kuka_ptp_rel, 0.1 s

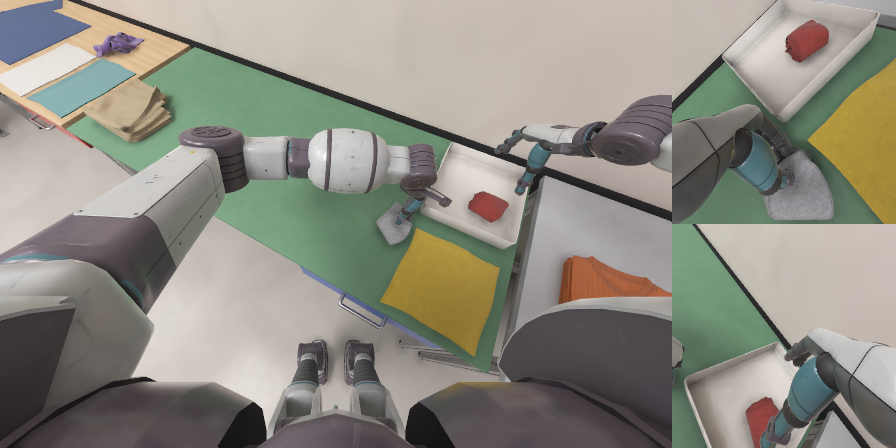R joints 17 95 -27 122 56 -41 47, 535 -482 1025, 0 0 -100, 100 1 0, 119, tips 21 -14 152, 30 128 154, 6 130 155. L joints 74 8 -95 96 52 -75 50, 479 -225 845, -28 25 -93, -69 62 38, 23, tips 21 -36 153, 30 -79 155, 6 -80 154. Torso joints 554. Base. Head 0 63. Camera 110 0 1514, 45 0 -89, 0 -100 0

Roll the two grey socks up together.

L: PTP_REL {A1 -0.25, A2 0.71, A3 -0.21, A4 1.23, A5 -2.42, A6 1.35, A7 1.07}
L: GRIP(25.5)
L: SET_index({index_x 0.0, index_y 1.8, index_z -0.4})
